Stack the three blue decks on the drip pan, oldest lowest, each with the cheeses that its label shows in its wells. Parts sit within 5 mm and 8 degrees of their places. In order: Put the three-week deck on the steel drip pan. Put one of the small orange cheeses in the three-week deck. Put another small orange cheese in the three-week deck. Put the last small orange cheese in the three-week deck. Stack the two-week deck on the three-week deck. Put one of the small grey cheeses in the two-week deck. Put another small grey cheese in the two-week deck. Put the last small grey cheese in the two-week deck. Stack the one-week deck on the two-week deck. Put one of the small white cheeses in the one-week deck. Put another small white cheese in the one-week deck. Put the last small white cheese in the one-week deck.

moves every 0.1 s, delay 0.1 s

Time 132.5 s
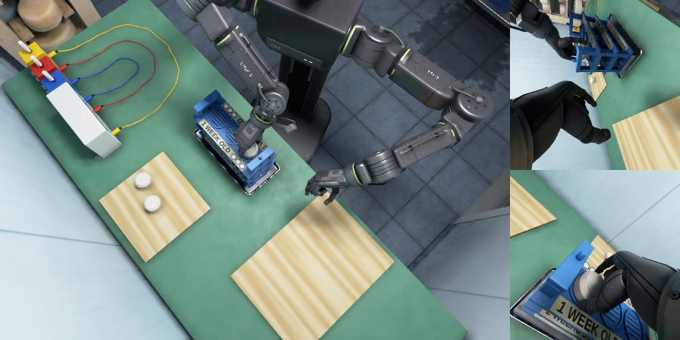C574 R496732327500600500424500435033t513508604i513571605m505537554r492535549l482534544e469650391 L544727289471576442589499455030t513490604i513432606m505463562r492466556l482468550e639695341

R494480500t500498500i500502500
R487474499t500497500i500503500
R471476496t500491500i500508500m500499503r500500502l500500501
R455484494i500506500m500500505r500498503l500498502e473500515
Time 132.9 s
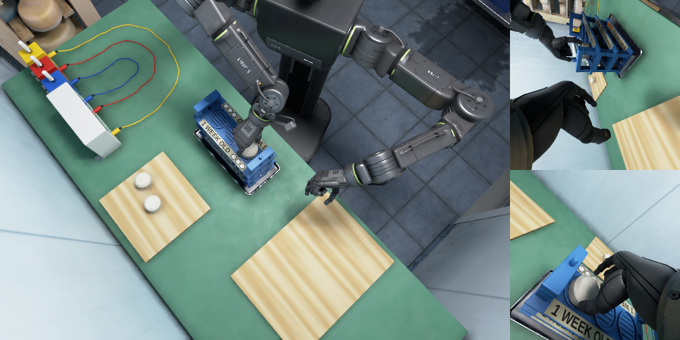C574 R495728327500600500424500435036t513507604i513573605m505537554r492535549l482534544e467648393 L544727289471576442589499455030t513490604i513432606m505463562r492466556l482468550e639695341

R443496491i500504500m500500505l500499504e463510511
R437506490m500500505r500498503e457519508
R436516490t499500500r500500502
R437522490t499500500r500500502l500500501
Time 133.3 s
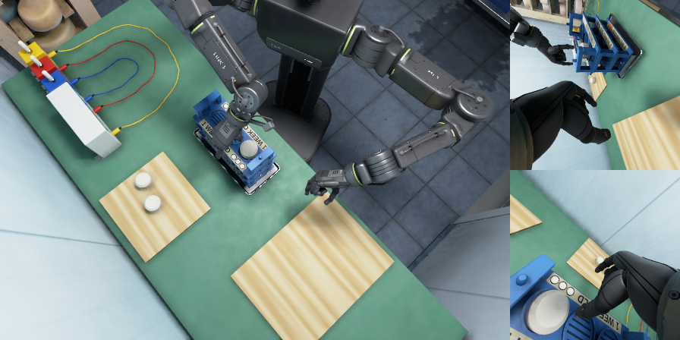C574 R479724324500600500424500434048t513498604i513580606m505537560r492533552l482533547e456650398 L544727289471576442589499455030t513490604i513432606m505463562r492466556l482468550e639695341

R439526490m500500501l500500501e462532504
R439528491r500500501l500500502e463535504
R440529491r500500501e462541504
R439530491e464544505
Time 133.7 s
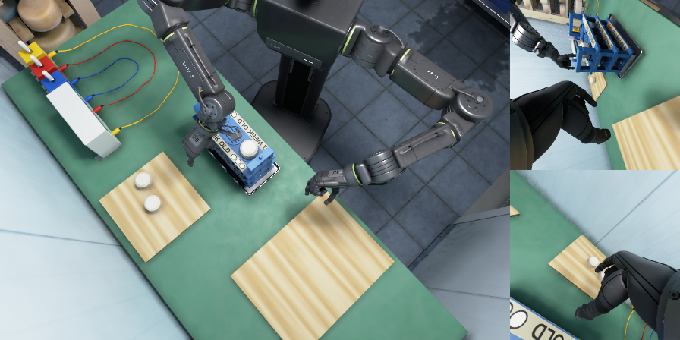C574 R458732321500600500424501434048t512498604i513580606m505537562r492533554l482533549e443660400 L544727289471576442589499455030t513490604i513432606m505463562r492466556l482468550e639696341

R440530491e468544505
R440531491r499501501e472544506
R440530491e478541504
R440531490
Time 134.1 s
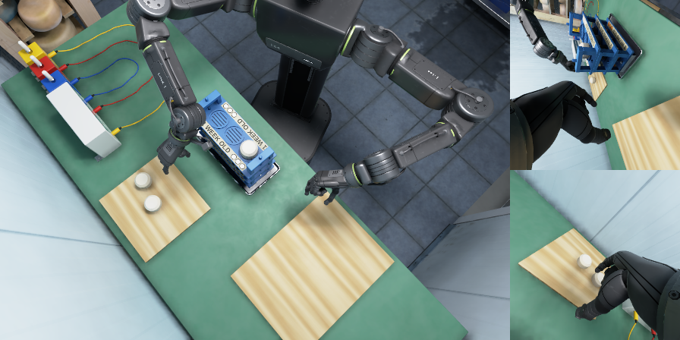C574 R438742317500600500424501434048t512498604i513580606m505537562r492533555l482533550e432674402 L544727289471576442589499455030t513490604i513432606m505463562r492466556l482468550e639695341

R440530490
R442530490
R448529492
R456527493
